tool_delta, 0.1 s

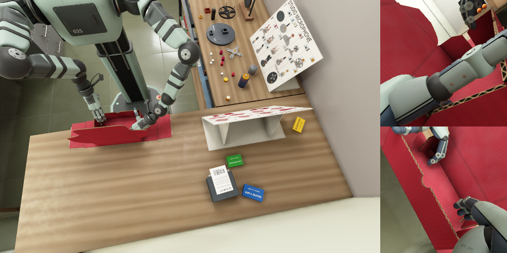R -444 885 444, -5 99 12, 36 13 -92, 81, tips 13 -31 89, 18 110 89, 3 109 92, -11 111 88. L -274 939 342, -40 92 -5, 68 33 65, 45, tips 100 5 37, 18 -52 105, 3 -52 105, -11 -53 102. Base. Camera 1754, 1 93 36, 100 -2 0

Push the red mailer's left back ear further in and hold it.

R477491468499500498500t500500500i500500500m500501499r500500500 L497505507500500500504t498504505i499500500m500500500r500500500 B500500500
